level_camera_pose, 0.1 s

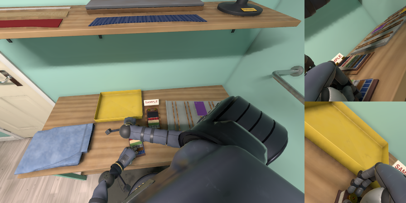R -161 752 359, 0 100 4, -12 -4 99, 15, tips 23 33 123, 25 61 125, 6 64 125, -10 43 56, -22 42 51. L -98 780 195, 28 86 42, -49 50 -71, 0, tips 21 -44 80, 17 -51 125, 6 -44 74, -10 -40 66, -22 -38 60. Base. Head -42 52. Camera 796, 0 79 62, 100 0 0
R460688340500600504488496599015t500500500i500500500m500500500r500500500l500500500 L476695299528586542451550429000t500500500i500500500m500500500r500500500l500500500 B500500500 E500500

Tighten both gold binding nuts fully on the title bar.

R460688340499600504488496599027t494493501i500507500m500505500r500498506l501499504 L475697299528587541450549429000i500497500r500501501
